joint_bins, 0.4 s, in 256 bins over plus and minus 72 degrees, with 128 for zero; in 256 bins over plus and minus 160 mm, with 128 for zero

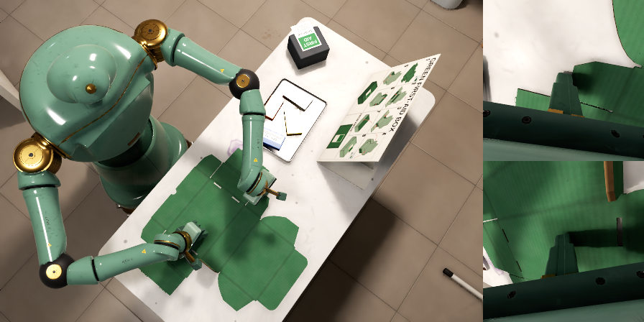R joints 97 42 -93 99 -105 60 -141, 580 -104 756, 15 49 -86, 0 -87 -50, 0. L joints 107 16 -105 69 110 -97 84, 655 137 756, 14 21 -97, 0 -98 -21, 0. Torso joints 161. Base. Camera 794 -152 2093, -19 23 -95, 78 62 -1

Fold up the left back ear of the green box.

128 128 128 128 128 128 128 0 128 126 128 127 129 127 129 0 128 128 128 128
